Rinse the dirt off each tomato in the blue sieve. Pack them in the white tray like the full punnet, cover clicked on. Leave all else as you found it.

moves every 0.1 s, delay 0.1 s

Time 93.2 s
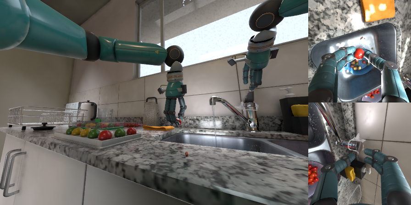C491 R600465353540557572528418549021t500480645i512519647m488519647e611444245 L520500352509595529571473565020t500518645i512482646m488480647e441439330 E529491

L448494492495500502500
L448497492495500502500
L448498492495499502500t500495499i500503500m500504499
L447499491494499502500t500496499i500502500
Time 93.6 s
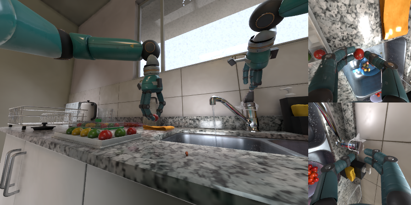C491 R600465353540557572528418549021t500480645i512519647m488519647e612444245 L497496348507597523571479567020t500518645i512482646m488480647e420441326 E529491

L448500491494500502500i500502499
L447500492495500502500m500503499
L447499492495500502500
L448499492495499502500
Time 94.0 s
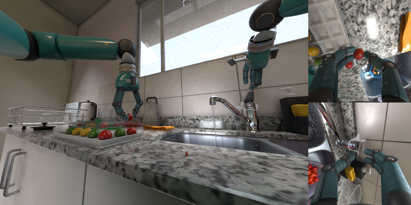C491 R600465353540557572528418549021t500480645i512519647m488519647e611444245 L474496344505599515571486569020t500519645i512482646m488480647e401448317 E529491

L448499492495499502500
L448499492495500502500
L448500492495500502500
L449503492495499502500
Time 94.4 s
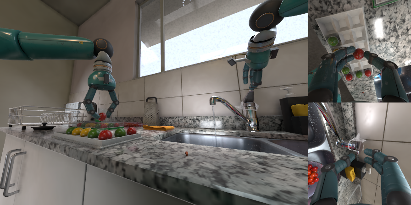C491 R600465353540557572528418549021t500480645i512519647m488519647e611444245 L452496341503600508571493570020t500519645i512482646m488480647e386456304 E529491

L453506492495499502500
L463508494496500501500
L475509496498500501500
L487506498
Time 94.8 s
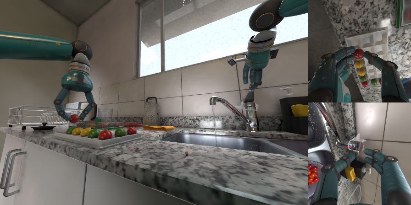C491 R600465353540557572528418549021t500480645i512519647m488519647e612444245 L432498337501600501571498571020t500519645i512482646m488480647e377462292 E529491

hold
hold
hold
hold
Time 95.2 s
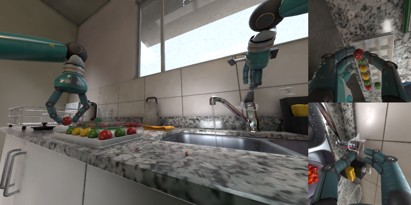C491 R600465353540557572528418549021t500480645i512519647m488519647e611444245 L429500336500600500571500571020t500519645i512482646m488480647e376463289 E529491

hold
L500506501
L499512501
L499514500
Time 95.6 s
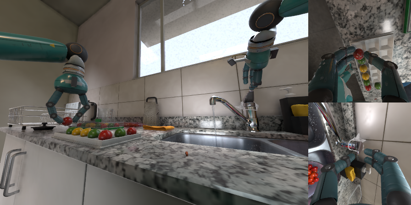C491 R600465353540557572528418549021t500480645i512519647m488519647e611444245 L429501337500600500571500571020t500519645i512482646m488480647e375463289 E529491

L499512501t500497499i500502500m500503499
L500508501t500499500i500501500m500501500
L500504500t500501500i500499500m500499500
L500502500t500502500i500498500m500498500
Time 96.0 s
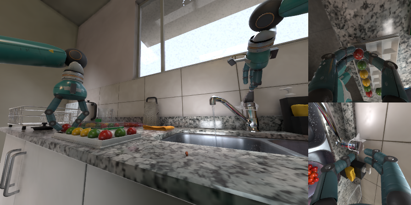C491 R600465353540557572528418549021t500480645i512519647m488519647e611444245 L429506337500600500570500571021t500519645i512482646m488480647e375463288 E529491

Lt500503500i500496500m500496500
Lt500503500
Lt500503500m500498500
Lt500503500i500498500
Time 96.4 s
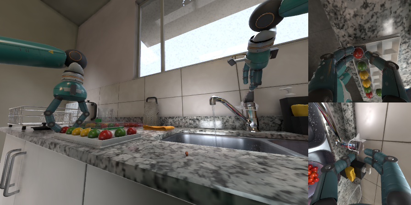C491 R600465353540557572528418549021t500480645i512519647m488519647e611444245 L428506337500600500570500571027t500522646i512479646m488477647e375463288 E529491

hold
hold
L500487500
L504476500499501500500
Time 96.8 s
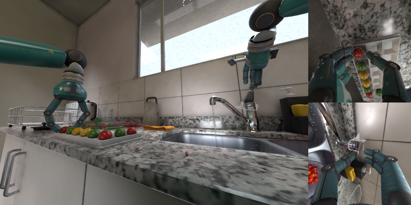C491 R600465353540557572528418549021t500480645i512519647m488519647e611444245 L428506337500600500570500571031t500524646i512477646m488476647e375463288 E529491

L521477498499505501500
L539485496499509502500
L550493495499511502500
L554498495499512502500
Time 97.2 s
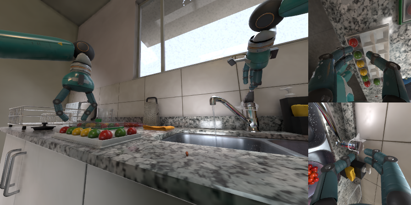C491 R600465353540557572528418549021t500480645i512519647m488519647e612444246 L440497336498600500577502564031t500525646i512477647m488476647e382457299 E529491

L555500495499512502500
L555500495499512501500
L555500495499513501500e543482535
L555500495499513502500
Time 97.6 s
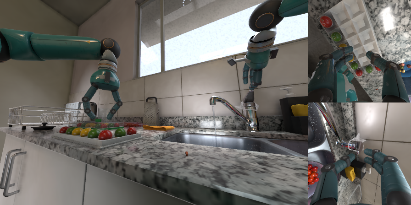C491 R600465353540557572528418549021t500480645i512519647m488519647e611444245 L460497334495600499586505551031t500525646i512477646m488476647e394452312 E529491

L555500495499512501500
L555501495499512501500
L554501495499513501500e554489522
L555501495499513501500e555488517
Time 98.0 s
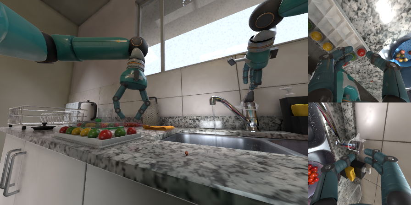C491 R600465353540557572528418549021t500480645i512519647m488519647e611444246 L487497332492600498594508532031t500525646i512477646m488476647e421444327 E529491

L554505495499513501500
L553511495499513502500
L550519496499513502500
L548526496500513501500
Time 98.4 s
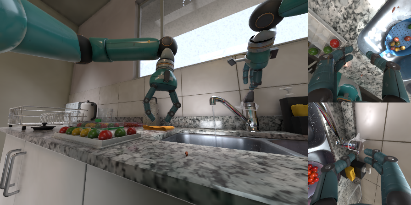C491 R600465353540557572528418549021t500480645i512519647m488519647e611444246 L507499330489599498598511515031t500525646i512477646m488476647e440442332 E529491

L543533496500513501500
L540537496499513501500e545516502
L538540496499513501500
L537540497500513501500
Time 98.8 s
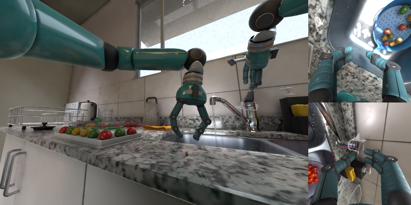C491 R600465353540557572528418549021t500480645i512519647m488519647e611444245 L526512328486599499599514496031t500525646i512477646m488476647e461448334 E529491

L536540497500513501500
L534537497499512501500
L527530497500509501500
L519521498500506500500
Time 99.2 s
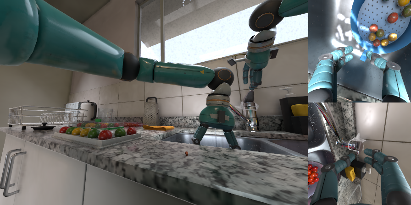C491 R600465353540557572528418549021t500480645i512519647m488519647e611444245 L542529327483599501596517477031t500525646i512477646m488476647e479459332 E529491

L510510499500503500500
hold
L500500500
hold
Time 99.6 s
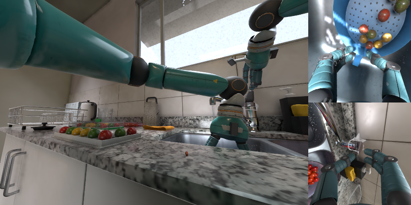C491 R600465353540557572528418549021t500480645i512519647m488519647e611444245 L547535326482598502594518472031t500525646i512477646m488476647e485463330 E529491

hold
L502506507
L505513513
L505519513
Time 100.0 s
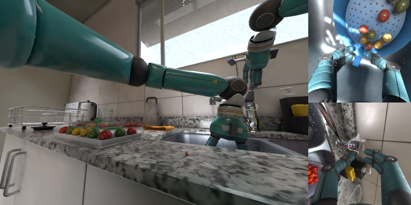C491 R600465353540557572528418549021t500480645i512519647m488519647e611444245 L548536327483598502594517472031t500525646i512477646m488476647e485463330 E529491

L503522510
L502521505
L501517502
L500513501
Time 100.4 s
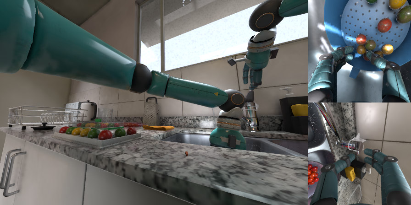C491 R600465353540557572528418549021t500480645i512519647m488519647e611444245 L549545332482598502594517472031t500525646i512477646m488476647e488470330 E529491

L500512500t500496500i500504500m500505500
L500509499t500495500i500505500m500506500
L500504500t500495500
L500501500t500498500i500501500m500502500
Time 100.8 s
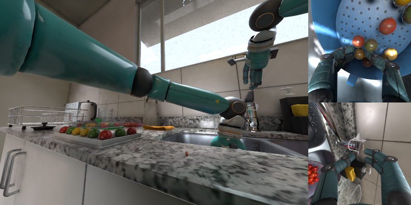C491 R600465353540557572528418549021t500480645i512519647m488519647e611444245 L549549332482598502594517472026t500522646i512479647m488479647e488472330 E529491

Lt500496498i500502499m500504498
Lt500494498i500503499m500506498
hold
Lt500494498i500504499m500506498
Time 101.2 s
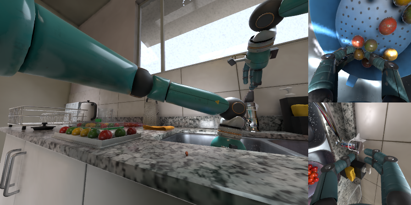C491 R600465353540557572528418549021t500480645i512519647m488519647e611444245 L549550332482598502594517472022t500520645i512482646m488480647e488472330 E529491

hold
hold
L500491500503503499500t500497499i500501500m500505499
L500482500505505499500e499481499
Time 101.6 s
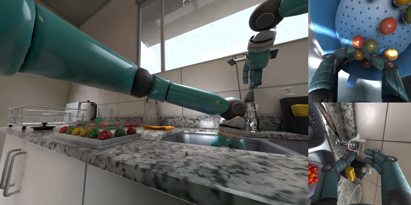C491 R600465353540557572528418549021t500480645i512519647m488519647e611444245 L549550332482598502594517471020t500519645i512483646m488481646e488471330 E529491

L502474503508507499500e499477498
L504473508510509499500e499478497
L509479518511510499500
L515486527512511499500
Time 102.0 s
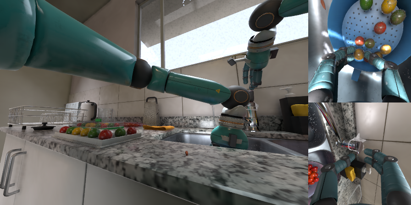C491 R600465353540557572528418549021t500480645i512519647m488519647e611444246 L550540334485598515591519464021t500519645i512483646m488481647e487464329 E529491

L518493532512511498500
L519494535512511498500
L518495534512511498500
L517496532511510499500
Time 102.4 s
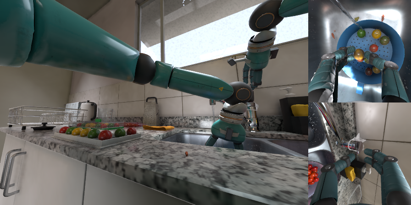C491 R600465353540557572528418549021t500480645i512519647m488519647e611444245 L557536347491594533585525454021t500519645i512483646m488481647e491462327 E529491

L514497525509507499500t500496499i500502499
L509498517506505499500
L504499509504503499500t500495499
Lt500496499i500501500m500504499
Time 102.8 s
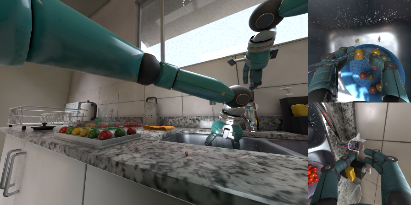C491 R600465353540557572528418549021t500480645i512519647m488519647e611444245 L563534359497589546580530448021t500520645i512483646m488481647e494463325 E529491

hold
hold
hold
hold
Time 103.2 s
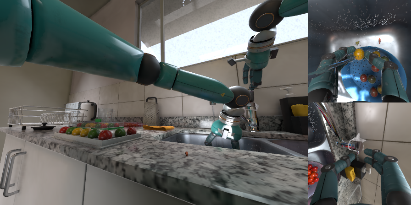C491 R600465353540557572528418549021t500480645i512519647m488519647e611444245 L563534359497588547580530448021t500519645i512483646m488481647e493463325 E529491

hold
hold
hold
hold
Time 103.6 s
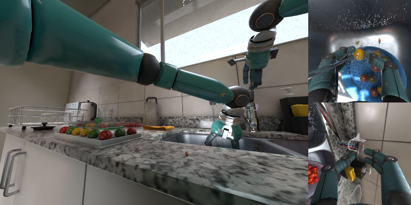C491 R600465353540557572528418549021t500480645i512519647m488519647e611444245 L563534359497588547580530448021t500519645i512483646m488481647e493463325 E529491

hold
L492493495
L482485489
L472476484
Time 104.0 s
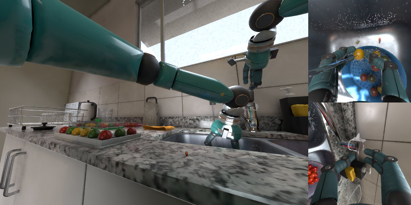C491 R600465353540557572528418549021t500480645i512519647m488519647e611444245 L562533358497588547580530448021t500519645i512483646m488481647e492462326 E529491

L466472480
L463469479
L461468478t500495498i500503499m500506498e464471504
L461468478t500494498e465472501
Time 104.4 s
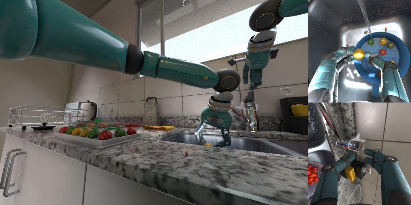C491 R600465353540557572528418549021t500480645i512519647m488519647e611444245 L549522350498588548580530448021t500519645i512483646m488481647e479451330 E529491

L462469477e465475499
L462469478e465477497
L461469478
L458471479
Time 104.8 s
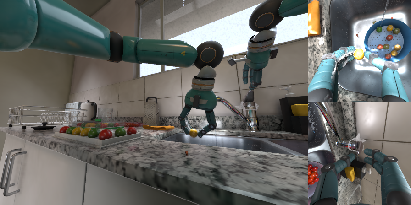C491 R600465353540557572528418549021t500480645i512519647m488519647e612444246 L530506340498588548580530448020t500519645i512483646m488481647e459437329 E529491

L456475481498500501500
L457482485494504502500
L459487489490509503500
L459492492488512503500
